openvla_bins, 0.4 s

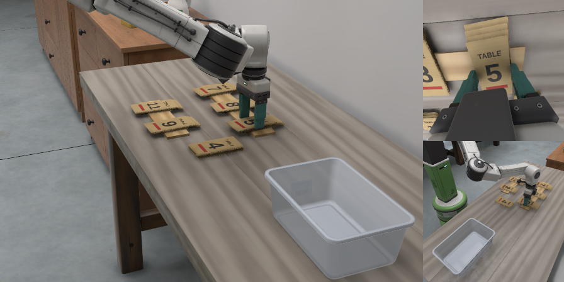R 111 -62 1653, -1 90 44, 48 39 -79, 66. Base. Camera 1498, 0 -90 -44

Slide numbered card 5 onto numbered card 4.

123 125 123 128 128 128 172 128 128 128
